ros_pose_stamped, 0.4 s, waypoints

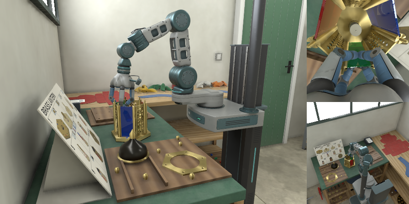R 551 19 129, 13 1 -99, 98 -17 13, 3, tips 0 -11 156, 11 0 156, 0 11 156, -11 0 156. Base. Camera 693 1013 394, -28 -93 -24, -96 30 -1
pose: {position: {x: 0.5507, y: 0.0189, z: 0.1293}, orientation: {x: 0.763, y: 0.643, z: 0.053, w: 0.039}}
gripper: {position: 0.0025}
thumb: {thumb_x: 0.0000, thumb_y: -0.0107, thumb_z: 0.1557}
index: {index_x: 0.0108, index_y: 0.0000, index_z: 0.1559}
middle: {middle_x: 0.0000, middle_y: 0.0108, middle_z: 0.1562}
ring: {ring_x: -0.0109, ring_y: 0.0000, ring_z: 0.1561}
base: {forward: 0.0000, left: 0.0000, turn_left: 0.000}

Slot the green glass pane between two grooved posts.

pose: {position: {x: 0.5509, y: 0.0189, z: 0.1292}, orientation: {x: 0.763, y: 0.643, z: 0.052, w: 0.038}}
gripper: {position: 0.0097}
thumb: {thumb_x: 0.0000, thumb_y: -0.0150, thumb_z: 0.1561}
index: {index_x: 0.0150, index_y: 0.0000, index_z: 0.1562}
middle: {middle_x: 0.0000, middle_y: 0.0152, middle_z: 0.1565}
ring: {ring_x: -0.0152, ring_y: 0.0000, ring_z: 0.1564}
